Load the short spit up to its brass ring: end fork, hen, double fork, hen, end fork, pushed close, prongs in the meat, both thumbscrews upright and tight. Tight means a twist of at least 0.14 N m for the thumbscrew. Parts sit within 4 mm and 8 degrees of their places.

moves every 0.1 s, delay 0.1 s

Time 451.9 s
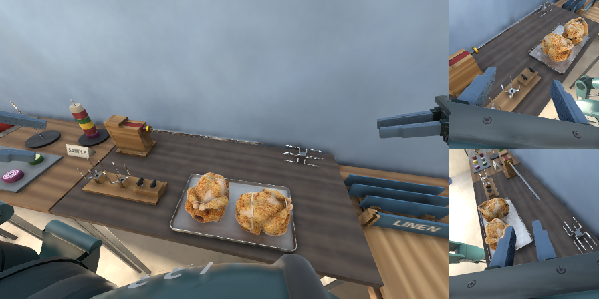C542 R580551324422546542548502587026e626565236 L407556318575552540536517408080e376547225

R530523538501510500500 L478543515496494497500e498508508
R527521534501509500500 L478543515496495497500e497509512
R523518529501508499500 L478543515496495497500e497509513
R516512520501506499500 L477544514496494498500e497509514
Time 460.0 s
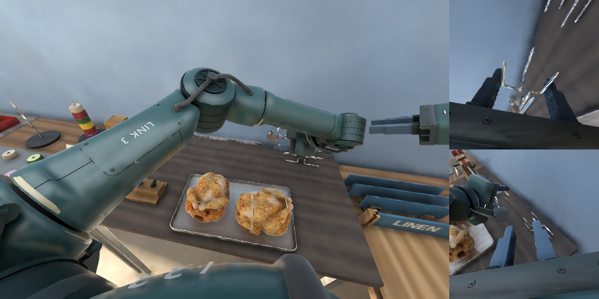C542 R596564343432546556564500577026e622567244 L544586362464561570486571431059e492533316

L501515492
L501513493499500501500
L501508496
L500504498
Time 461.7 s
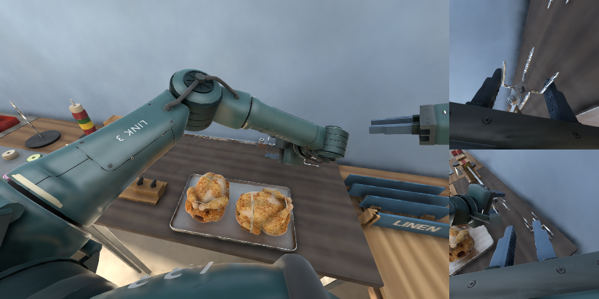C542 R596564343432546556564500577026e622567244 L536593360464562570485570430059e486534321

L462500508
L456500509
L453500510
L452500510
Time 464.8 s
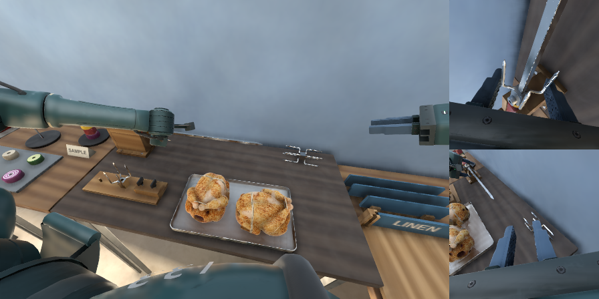C542 R596564343432546556564500577026e622567244 L442593379466563570485570430059e397532311

L500500500500500500510
L500500500500500500509
L500500500500500500513
L501498498500499500500
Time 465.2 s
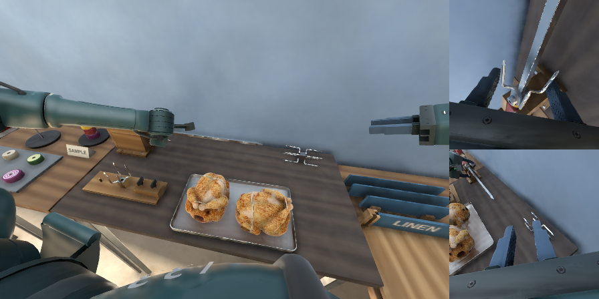C542 R596564343432546556564500577026e622567244 L442593379466563570484570430068e397532311

L503494494
L507488487
L509484481500499500460
L509484478499497498460
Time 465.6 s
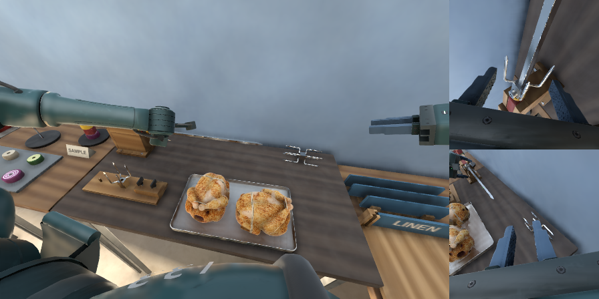C542 R596564343432546556564500577026e622567244 L444590375465563570485570430078e397531310

L507486477498494496460
L502493478497491494460
L498500481496488492467
L495505484495486490500
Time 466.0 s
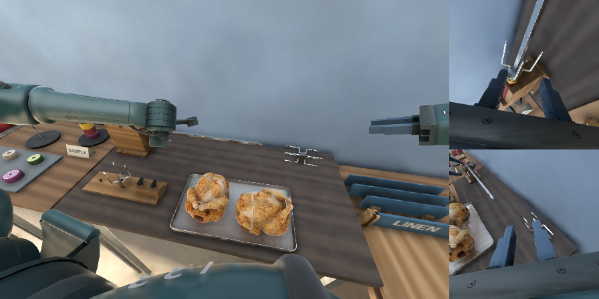C542 R596564343432546556564500577026e622567244 L446585365463567564497568427044e397529310

L495506485495486490500
L494506485496486490500
L494507485496485490500
L494507485495485490500
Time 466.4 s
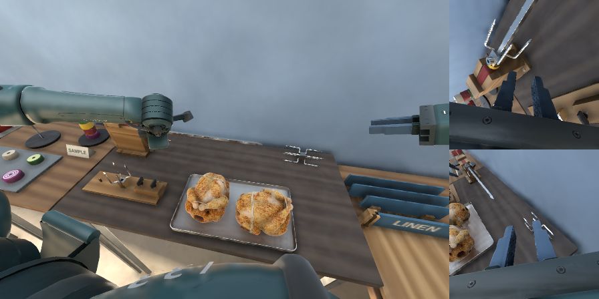C542 R596564343432546556564500577026e622567244 L443587359462577551523562425024e395530308

L495506485495486490500
L495506485495486490500
L496506485495486490500
L495506485495486490500
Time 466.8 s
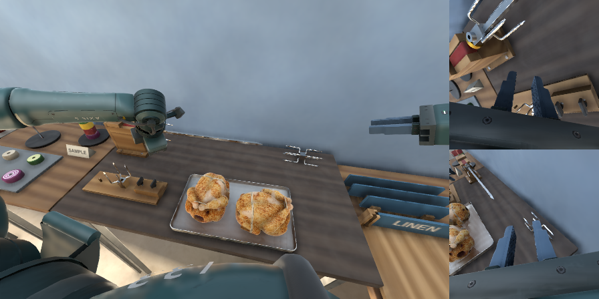C542 R596564343432546556564500577026e622567244 L441590352465586537547551428024e392532306

L496506485495486490500
L496506484495486490500
L496506485496485490500
L496506485496485490500
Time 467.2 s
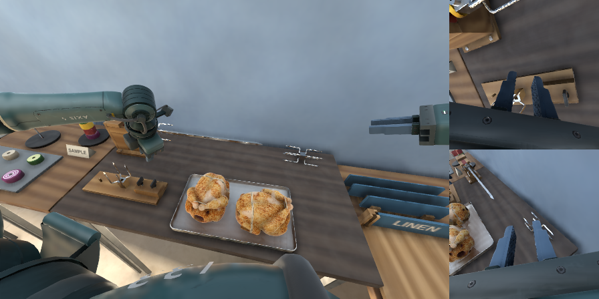C542 R596564343432546556564500577026e622567244 L439593345472593524568537437024e388534301

L496506485495486490500
L497505485495486490500
L497505486495486490500
L497505485495486490500
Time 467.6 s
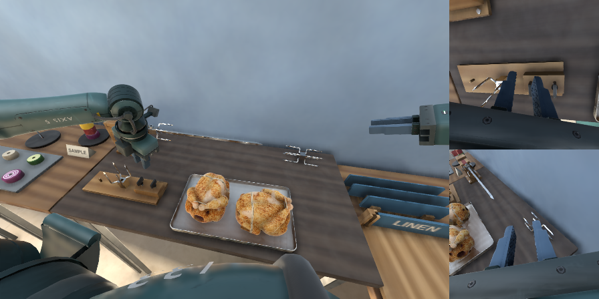C542 R596564343432546556564500577026e622567244 L438595339482598512585521452024e384536295

L496505485495486490500
L497505486496487491500
L497504488496488492500
L498503491497491493500
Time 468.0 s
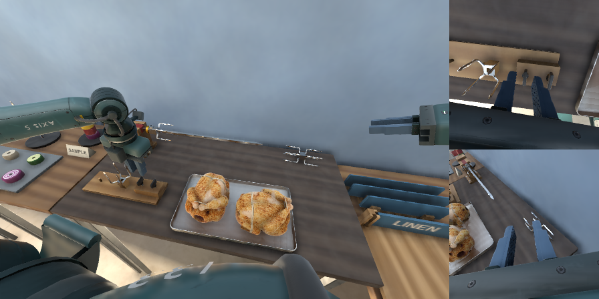C542 R596564343432546556564500577026e622567244 L437597333495600503595506469024e379538288

L499502495498494496500
L500501497499497498500
hold
hold
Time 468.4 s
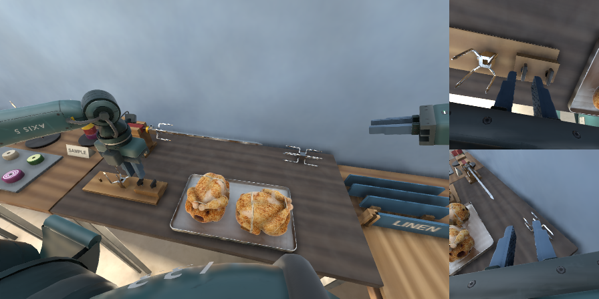C542 R596564343432546556564500577026e622567244 L436598331501600501597500477024e377540284

L500501500500500500500
L500503500500499500500
L499505499
L499509499500499500500
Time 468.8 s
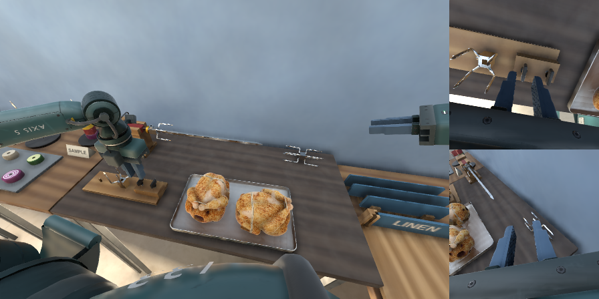C542 R596564343432546556564500577026e622567244 L436599331501600501597499478024e377540284

L499513499500498500494
L500515500
L500514500
L500510500
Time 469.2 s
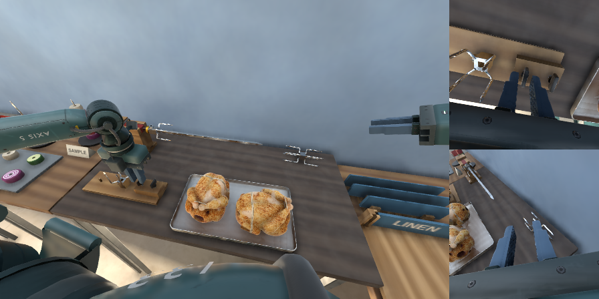C542 R596564343432546556564500577026e622567244 L436604331501600501598499479018e377540284

L500505500
hold
hold
L500500500499500500482
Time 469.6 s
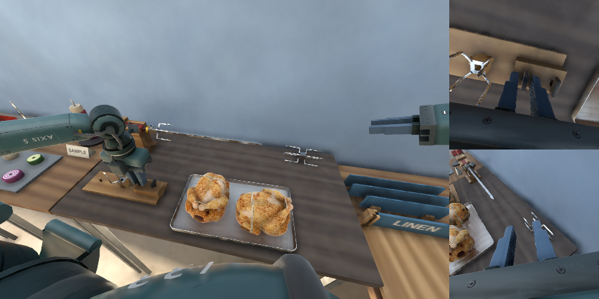C542 R596564343432546556564500577026e622567244 L436606331501600501598499479018e377540284

hold
hold
hold
hold
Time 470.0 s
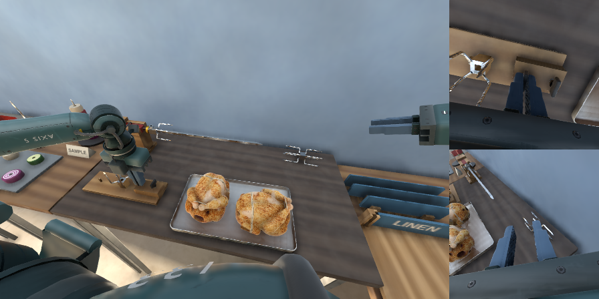C542 R596564343432546556564500577026e622567244 L436606331501600500598499479005e378540285

hold
L500495500
L500489500
L500479500
L500472500
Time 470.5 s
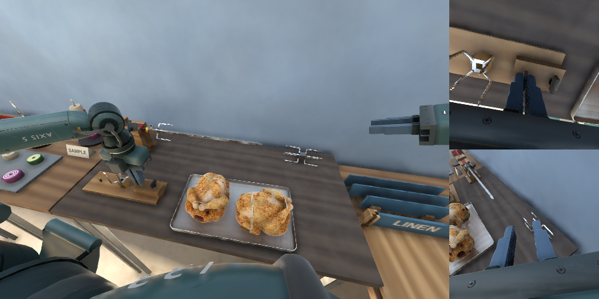C542 R596564343432546556564500577026e622567244 L436604331501600500598499479005e377540284

L500467502500498500500
L500468504500496500500
L500473509500492500500
L500481514500488500500
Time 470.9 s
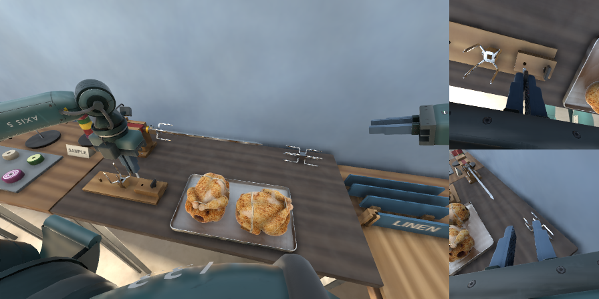C542 R596564343432546556564500577026e622567244 L436591331501600500598499482005e377539284

L499488518500485500500
L499492520500483500500
L499493520500482501500e508492512
L499493520500482501500e508491512
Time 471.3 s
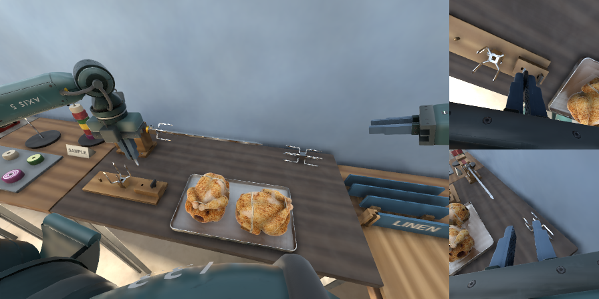C542 R596564343432546556564500577026e622567244 L436585338501600500600499503005e379537288

L499493521500482500500
L499493521500482500500
L500493520500482500500
L500493520501482500500
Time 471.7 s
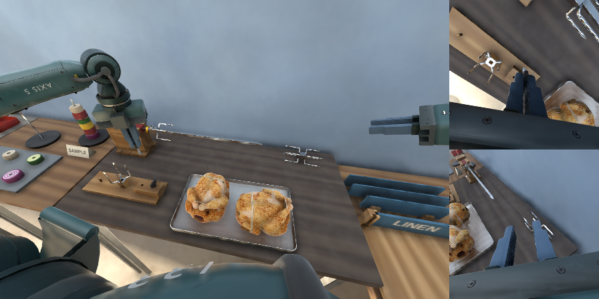C542 R596565343432546556564500577026e622567244 L435582347501600500596499530005e383534294

L499493520501482500500
L499493520500483501500
L499493520500483501500
L499493520501482500500
